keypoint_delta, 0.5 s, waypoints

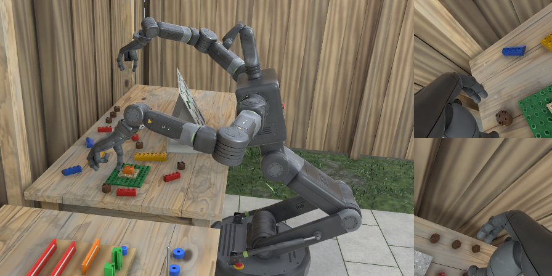R -342 461 1916, 0 100 0, -95 0 32, 44, tips 15 17 124, 24 76 126, 6 77 125, -10 40 66, -21 39 59. L -291 631 1230, 0 100 0, 100 0 -1, 56, tips 15 -11 125, 24 -82 125, 6 -82 125, -10 -40 66, -21 -39 59. Base. Camera 724, 2 38 92, 100 -6 0

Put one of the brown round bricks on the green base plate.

R501499500495501502503500499t500500500i500500500m500499500r500500499l500500499 L495536500494500498503499502t500499500i500501500m500501500r500500500l500500500 B500500500
